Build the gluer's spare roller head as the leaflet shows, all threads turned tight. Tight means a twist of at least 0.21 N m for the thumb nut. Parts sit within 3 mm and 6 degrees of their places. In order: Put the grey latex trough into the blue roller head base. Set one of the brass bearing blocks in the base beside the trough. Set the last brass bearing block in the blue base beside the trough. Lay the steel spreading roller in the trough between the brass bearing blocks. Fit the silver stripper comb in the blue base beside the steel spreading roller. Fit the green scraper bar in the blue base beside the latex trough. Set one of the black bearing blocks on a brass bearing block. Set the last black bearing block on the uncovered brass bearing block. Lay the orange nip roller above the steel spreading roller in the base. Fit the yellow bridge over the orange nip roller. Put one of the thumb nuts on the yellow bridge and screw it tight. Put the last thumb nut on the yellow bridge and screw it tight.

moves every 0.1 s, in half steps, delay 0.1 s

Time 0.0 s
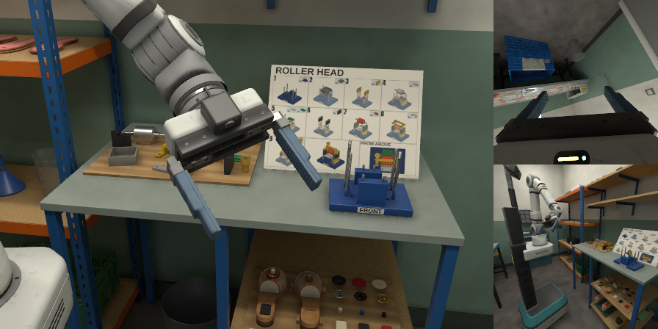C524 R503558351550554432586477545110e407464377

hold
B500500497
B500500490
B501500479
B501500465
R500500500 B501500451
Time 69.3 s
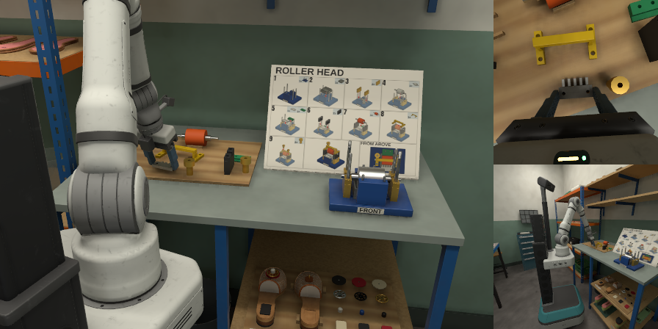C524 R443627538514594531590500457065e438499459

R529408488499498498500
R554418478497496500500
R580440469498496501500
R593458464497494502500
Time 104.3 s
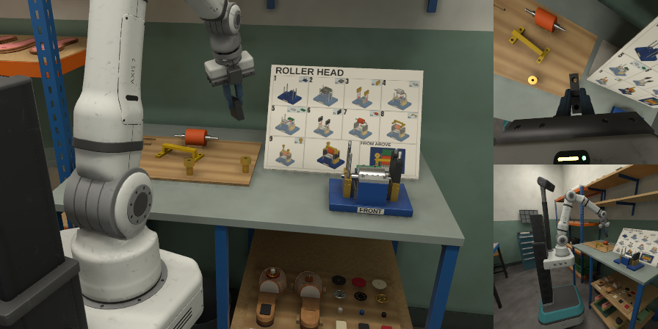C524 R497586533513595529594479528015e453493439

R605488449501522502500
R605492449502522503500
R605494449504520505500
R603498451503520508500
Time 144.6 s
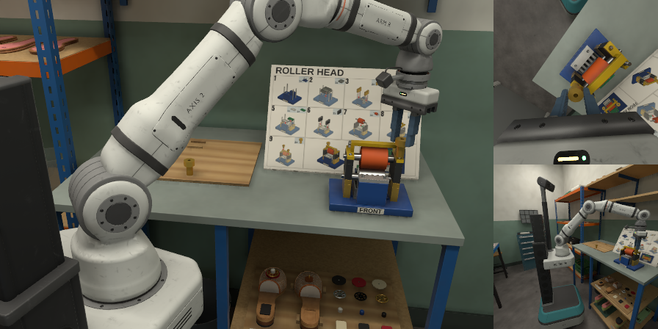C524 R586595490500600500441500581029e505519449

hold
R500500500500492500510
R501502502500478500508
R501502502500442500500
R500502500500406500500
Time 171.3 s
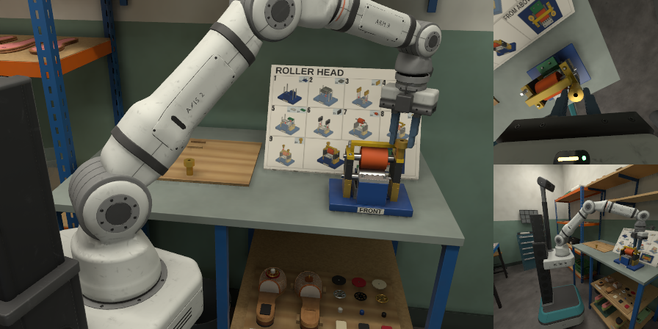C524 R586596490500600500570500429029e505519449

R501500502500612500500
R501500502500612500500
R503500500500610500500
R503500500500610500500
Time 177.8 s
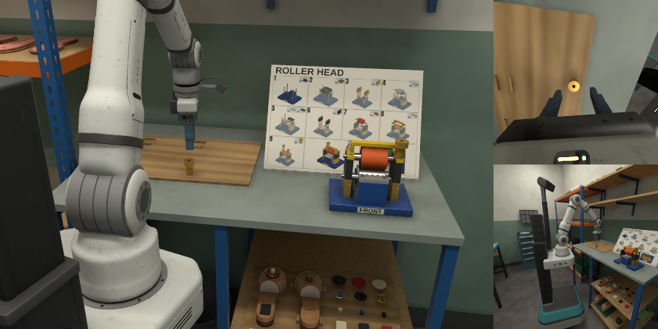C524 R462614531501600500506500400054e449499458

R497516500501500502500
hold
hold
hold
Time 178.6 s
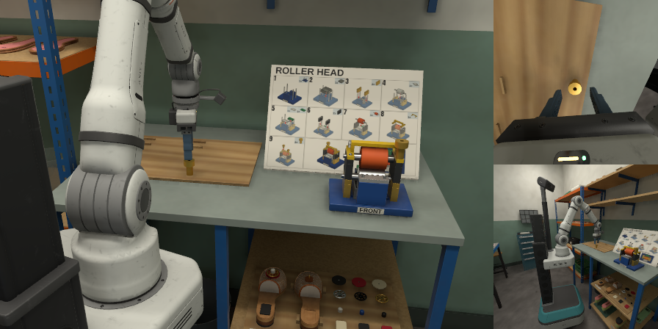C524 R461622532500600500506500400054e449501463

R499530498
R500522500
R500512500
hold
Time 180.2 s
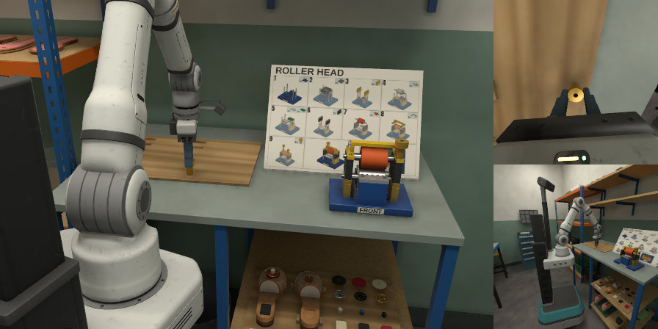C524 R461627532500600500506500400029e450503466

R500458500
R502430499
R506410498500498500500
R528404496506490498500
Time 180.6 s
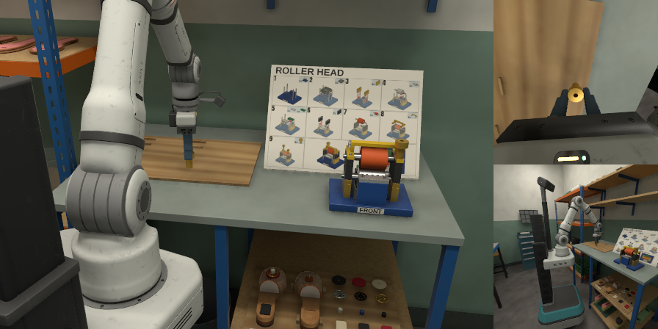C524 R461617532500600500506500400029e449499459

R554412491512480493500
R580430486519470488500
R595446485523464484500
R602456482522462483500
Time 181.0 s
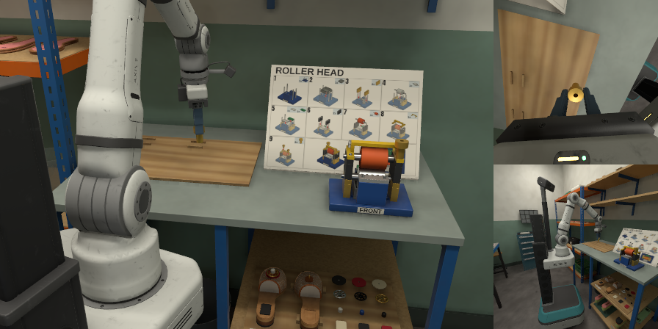C524 R471601530504600508519508402029e449495448

R604458481518462481500
R605462479511462481500
R607466478505462481500
R607470478501462482500
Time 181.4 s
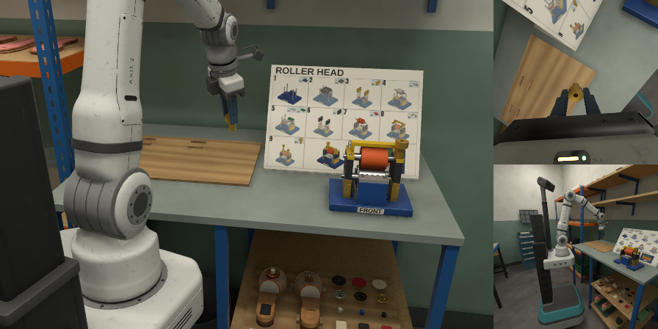C524 R492592526511597523546516413029e451492438

R607472475497462480500
R607474475493464480500
R609476474489464483500
R609480474486462488500
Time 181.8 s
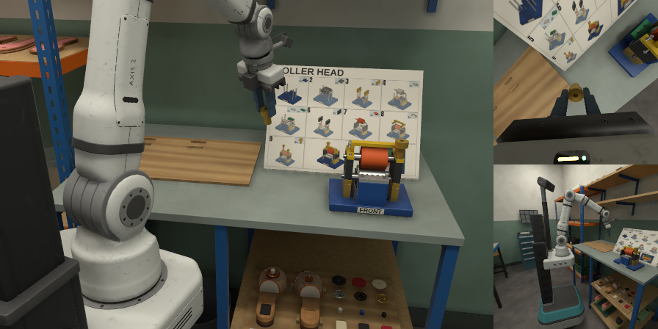C524 R514587521517595526570507428029e456492436

R608486473483460491500
R605492472480460497500
R604498471477460503500
R605502469475460510500
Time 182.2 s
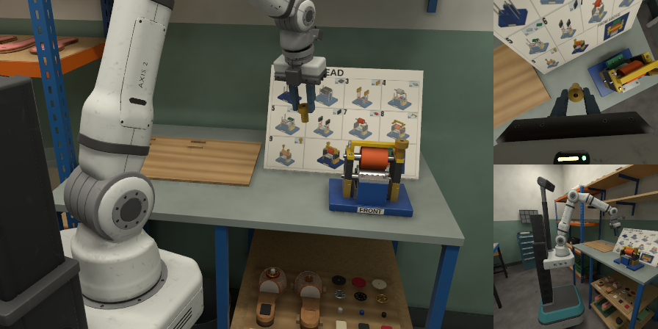C524 R536583515516597519587495451029e466495441

R601508470473460514500
R584516475477466516500
R564524481481474512500
R536528488490484507500
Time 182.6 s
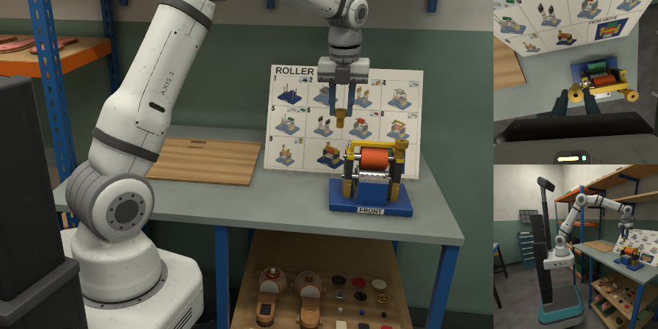C524 R557585508503600504597498477029e483505450

R515526493497492502500
R503516498
hold
hold
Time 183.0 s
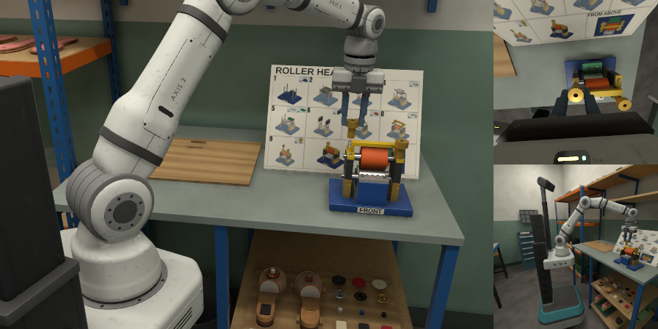C524 R562590507500600500599500484029e489509453

hold
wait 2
R499500498
R499506498
R499510498
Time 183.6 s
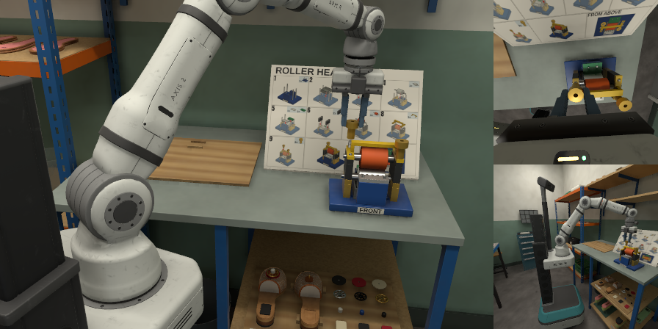C524 R561591507500600500599500484029e489509453

R499512498
R499510498
R500510500
R500512500
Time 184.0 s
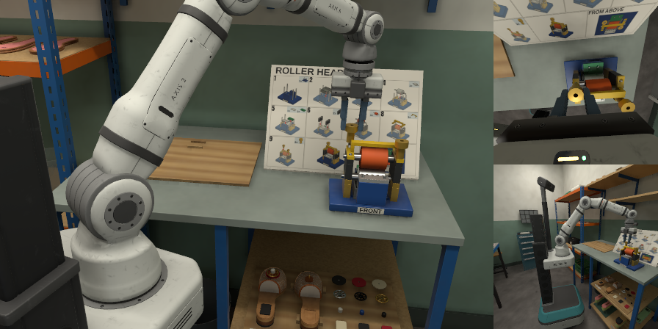C524 R561593506500600500599500484029e490510453

R500512500
R500508500
R500502500
hold
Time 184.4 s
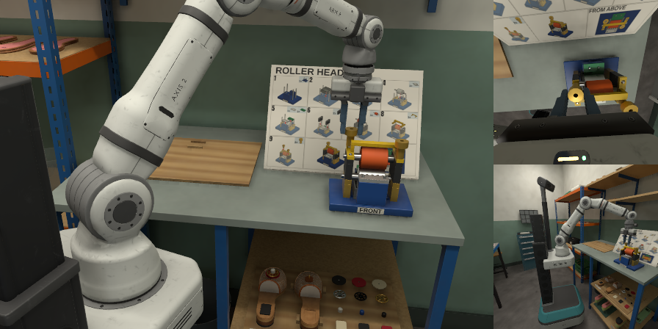C524 R561595506500600500599500484029e490510453

hold
R500500500500546500500
R500502500500592500500
R500502500500616500500
R500502500500616500500
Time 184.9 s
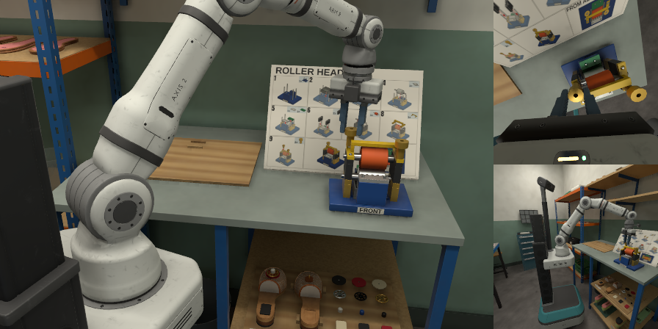C524 R561595506500600500578500437029e490510453

R500502500500616500500
R500502500498616501500
R500502500498618501500
R500502500500618500500
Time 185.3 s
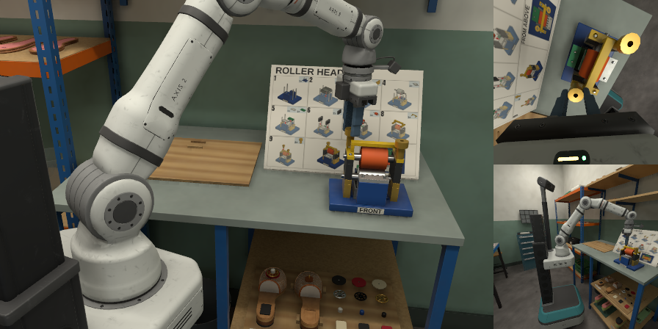C524 R561595506500600500506500400029e490510453

R500502500499618498500
R500502500500616500500
R500502500500616500500
R500502500500618500500
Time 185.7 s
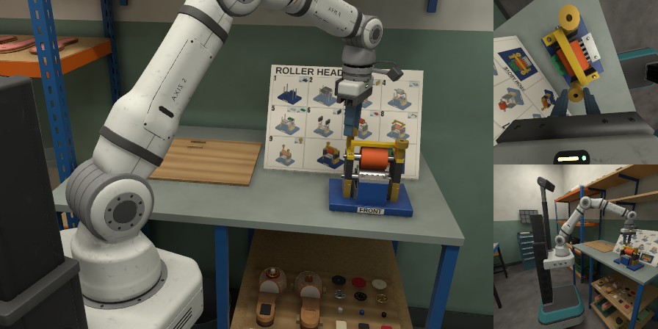C524 R561595507500600500438500421029e490510453

R500502500500618500500
R500500500500616500500
R500500500500616500500
R500500500500618500500
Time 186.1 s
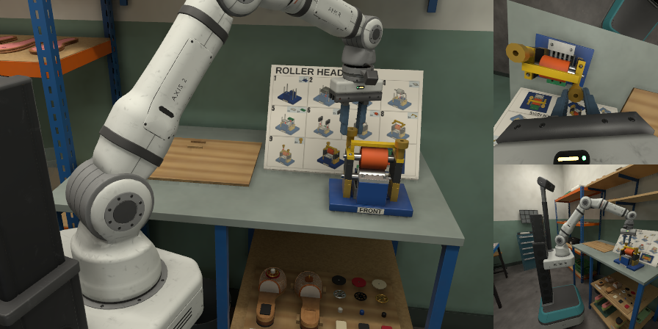C524 R561595507500600500400500493027e490510453

R500500500500618500500
R500500500500610500500
R500500500500570500500
R500500500500528500500
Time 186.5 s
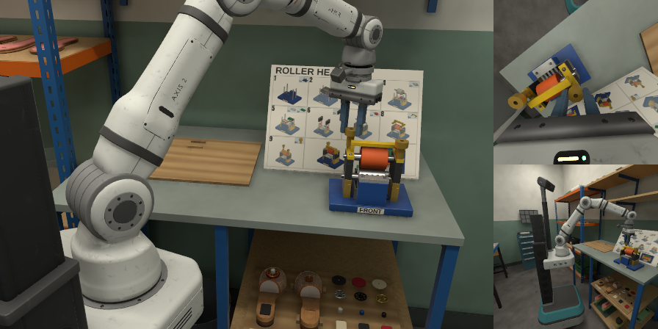C524 R561595506500600500425500566027e490510453

hold
hold
R500502500500492500510
R500502500500478500500
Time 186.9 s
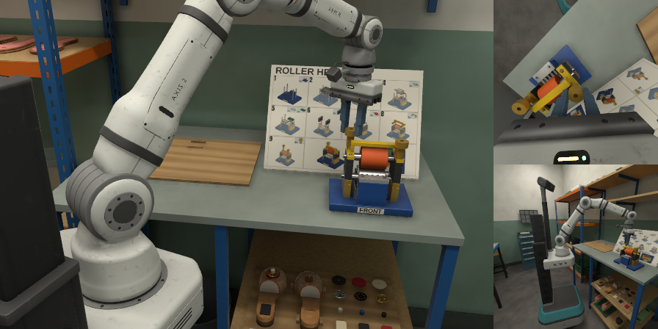C524 R561595507500600500428500569027e490510453

R500500500500442500500
R500498500500406500500
R500498500500388500500
R500500500500384500500
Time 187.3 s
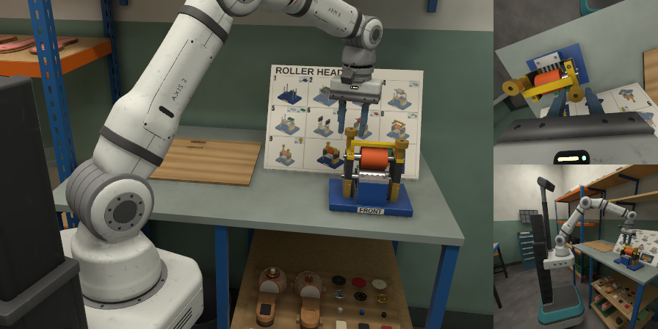C524 R561595507500600500402500518037e490510453

R500500500500382500500
R500500500500382500500
R500498500500382500500
R500500500500382500500
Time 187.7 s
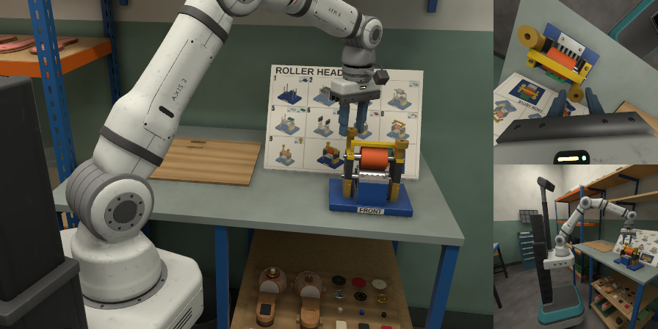C524 R561595507500600500415500447037e490510453

R499498498500384500500
R499500498500384500500
R500500500500382500500
R500500500498382501500
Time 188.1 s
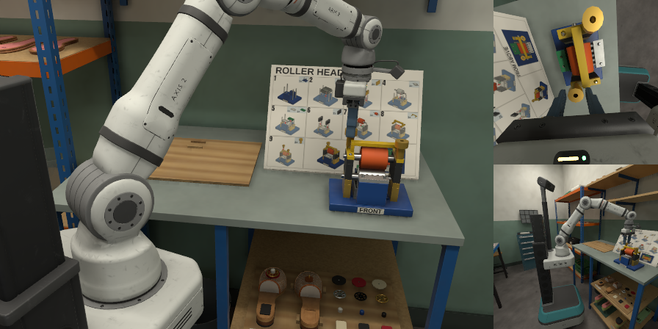C524 R561595506501600500482500402037e490510453

R500500500498384501500
R500498500500384500500
R500498500501382502500
R500498500500382500500
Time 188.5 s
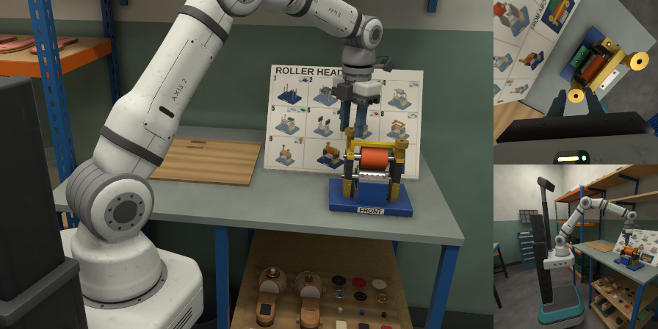C524 R561595507500600500569500427037e490510453

R500500500500384500500
R500500500500384500500
R500500497500382500500
R502500499500382500500
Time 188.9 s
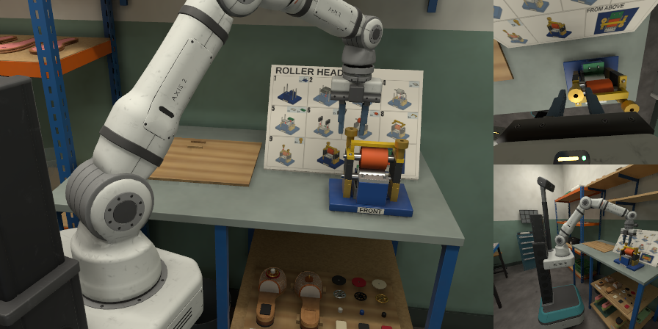C524 R561595506500600499600500502037e490510453

R500498500500382500500
R498498501500384500500
R500500500500384500500
R500500500501382502500
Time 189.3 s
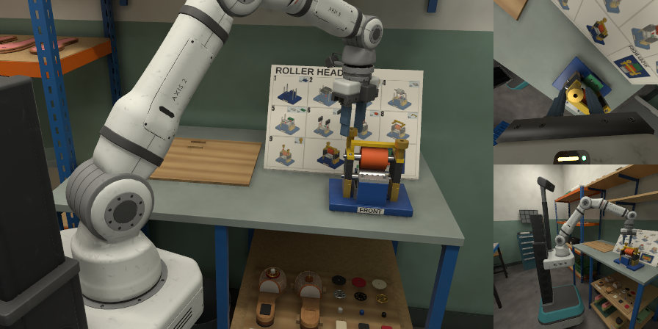C524 R561595507500600499566500576037e490510453

R500500500501382502500
R500498500500384500500
R499498498502384499500
R500498500502390499463
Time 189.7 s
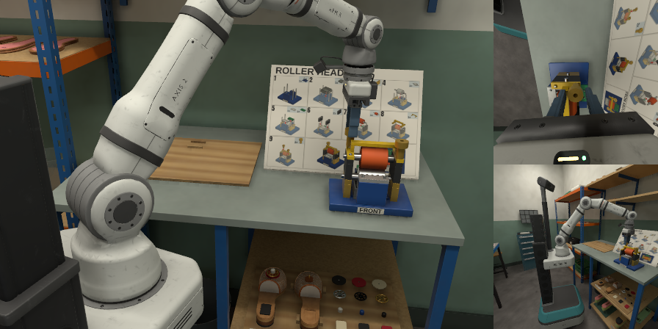C524 R561595507500600500488500599037e490510453

R500500500500422500500
R500500500500460500500
hold
hold
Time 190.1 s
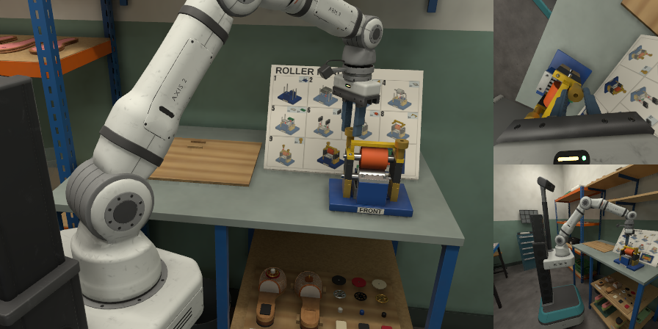C524 R561595507500600500453500588029e490510453

R500500500500500500500
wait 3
R500500500500544500500
R500500500500588500500
R500500500500610500500
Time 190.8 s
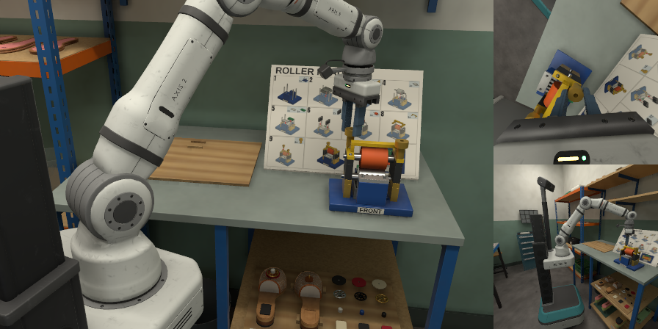C524 R561595507500600500471500596029e490510453

R500500500500612500500
R500500500500612500500
R500500500500612500500
R500500500500612500500
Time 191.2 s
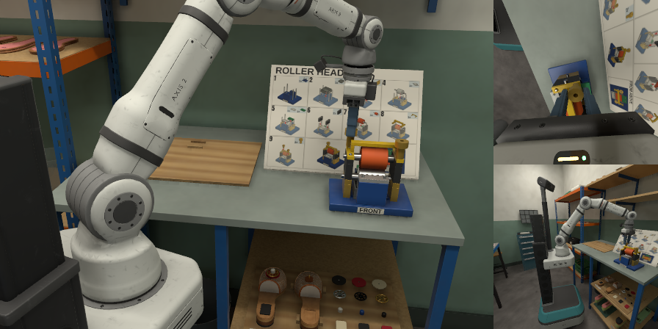C524 R561595506500600500548500588029e490510453

R500500500500612500500
R500500500500612500500
R500500500500610500500
R500500500500610500500
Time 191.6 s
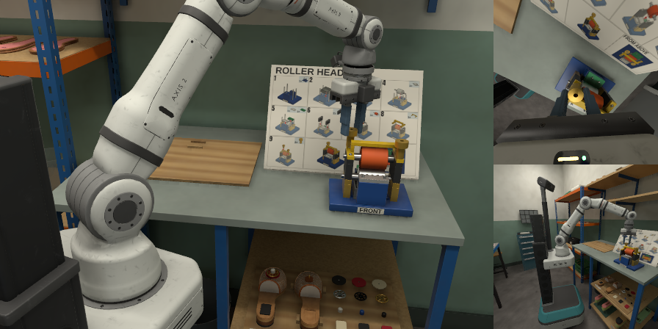C524 R561595506500600500593500536029e490510453

R500500500500612500500
R500500500500612500500
R500500500500612500500
R500500500500612500500
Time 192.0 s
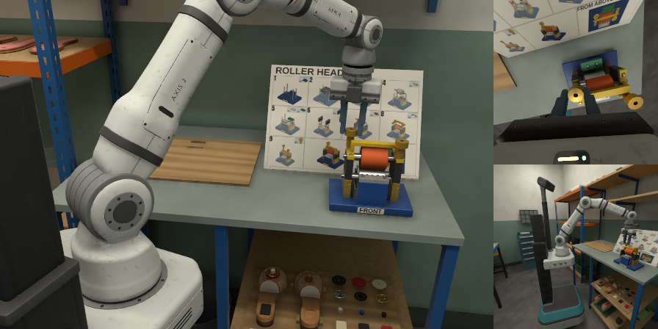C524 R561595506500600500587500450029e490510453

R500500500500612500500
R500500500498612501500
R500500500500612500500
R500500500500612500500
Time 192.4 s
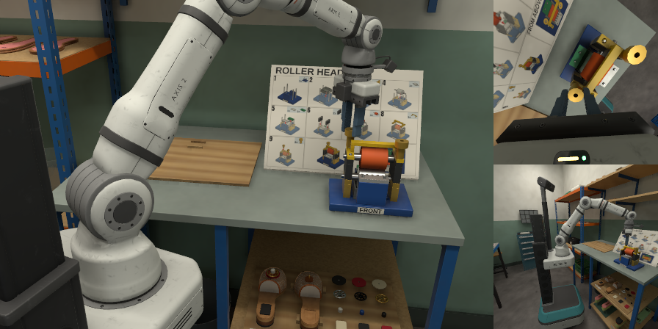C524 R561595506500600500535500406029e490510453

R500500500500612500500
R500500500500612500500
R500500500500612500500
R500500500500610500500
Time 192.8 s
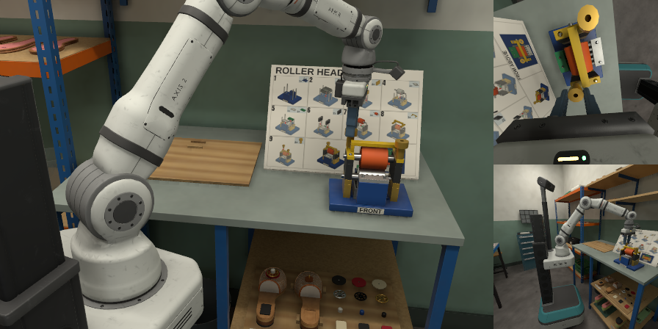C524 R561595507500600500448500414029e490510453

R500500500500610500500
R500500500500612500500
R500500500500612500500
R500500500500612500500
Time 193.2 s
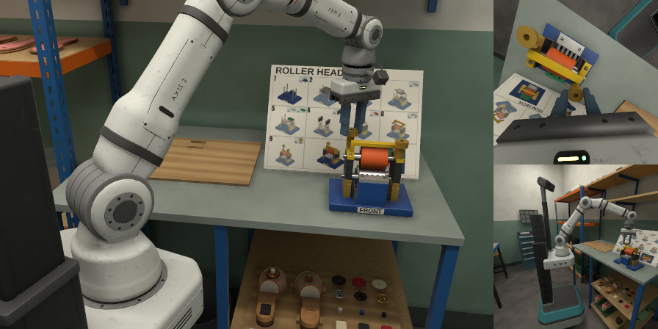C524 R561595507500600500406500467029e490510453

R500500500500612500500
R500500500500612500500
R500500500500604500500
R500500500500568500500
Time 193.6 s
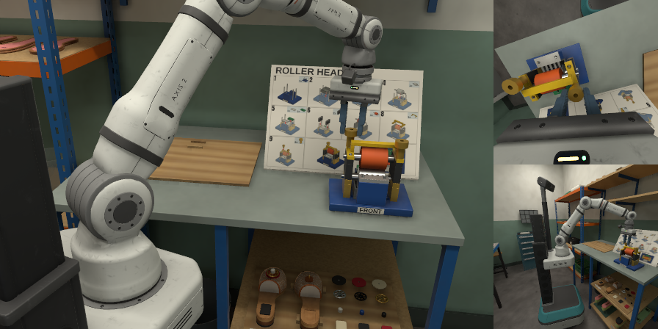C524 R561595507500600500415500553029e490510453

hold
hold
hold
R500500500500492500510
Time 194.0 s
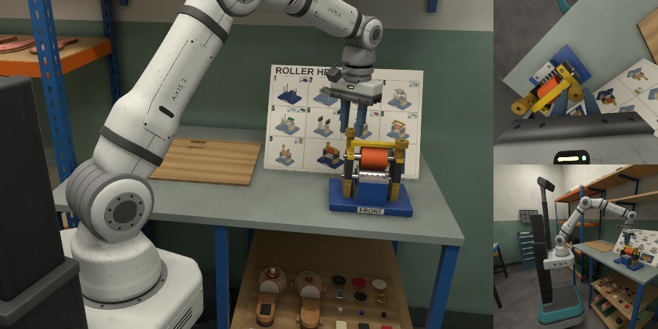C524 R561595507500600500428500569029e490510453

R500500500500478500508
R500500500500442500500
R500500500500406500500
R500500500500388500500
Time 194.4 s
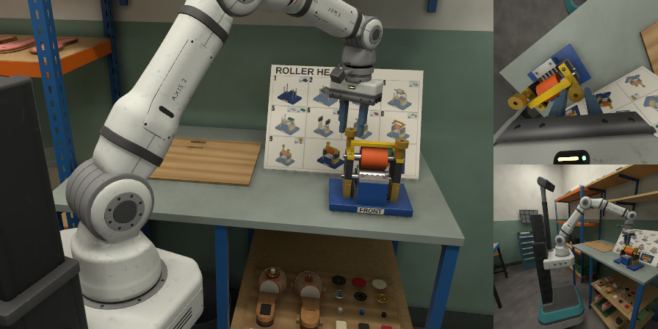C524 R561595507500600500416500554038e490510453

R499500498500384500500
R500500500500384500500
R500498500500382500500
R500498500500382500500
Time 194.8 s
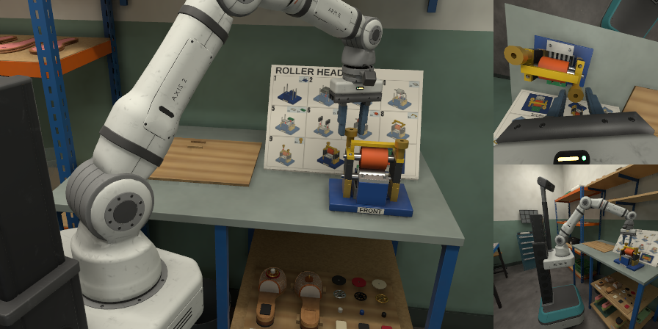C524 R561595507500600500403500476037e490510453

R500500500500382500500
R499500498500384500500
R500500500500384500500
R500498500500384500500
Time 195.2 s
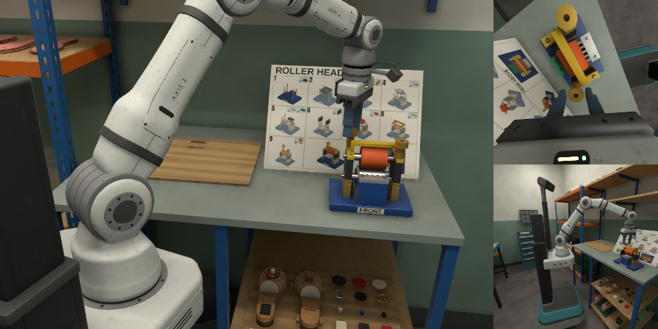C524 R561595507500600500453500412037e490510453

R500500500500382500500
R500500500500382500500
R500500500500382500500
R500500500500384500500
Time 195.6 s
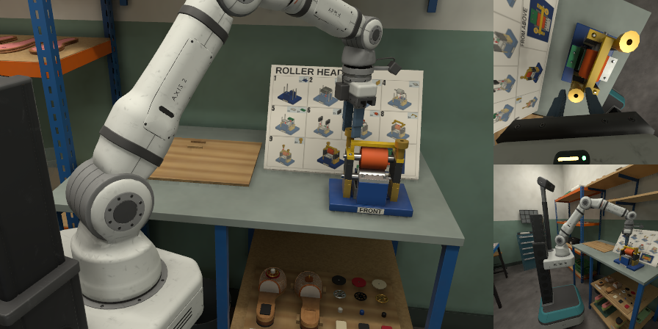C524 R561595507500600500534500406037e490510453

R499500498500384500500
R499498498500384500500
R500498500500382500500
R500500500500382500500
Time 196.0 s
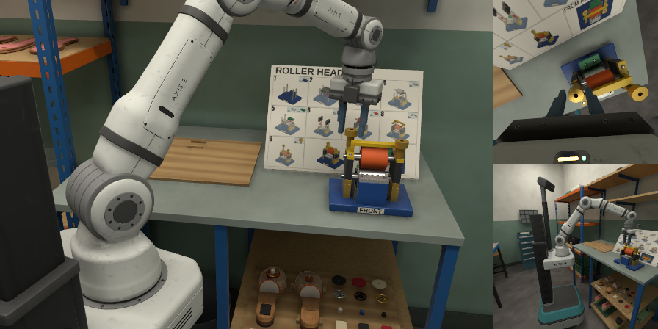C524 R561595506500600500596500471037e490510453

R500500500500382500500
R500500500500384500500
R500500500500384500500
R500500500500382500500
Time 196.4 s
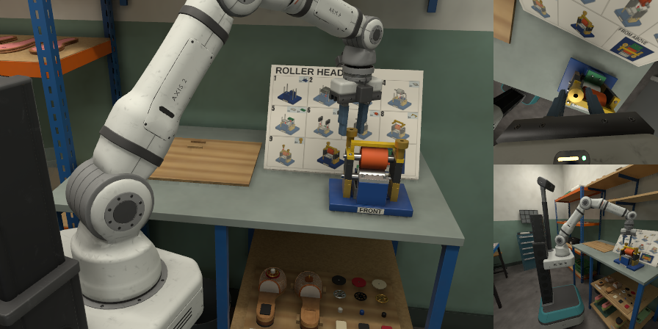C524 R561595507500600500586500552037e490510453

R500498500502382499500
R500498500502384499500
R500500500500384500500
R500500500500382500500
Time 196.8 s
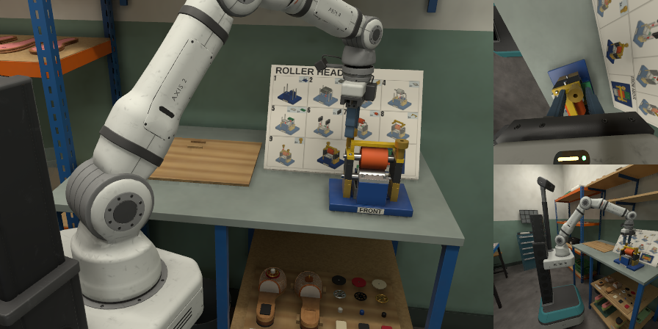C524 R561595507500600500519500598037e490510453

R500500500500390500463
R500498497500424500500
R499500498500462500500
R500500500500486500500
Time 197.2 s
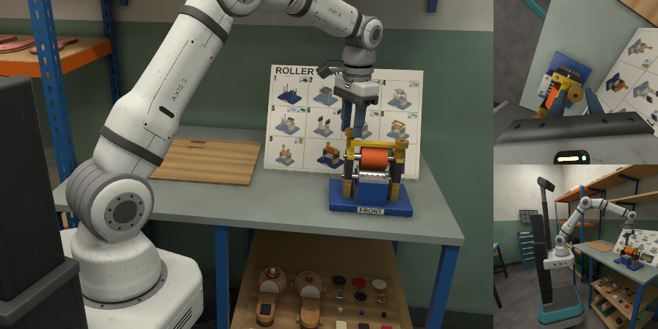C524 R561595506500600499458501591037e490510453

hold
hold
hold
hold
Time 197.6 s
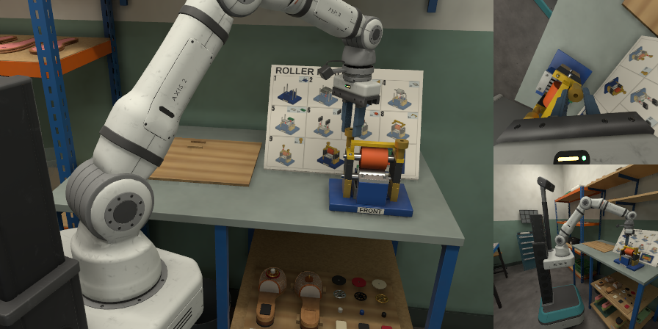C524 R561595506500600499453501588027e490510453

hold
R500500500500544500500
R500500500500590500500
R500500500500610500500
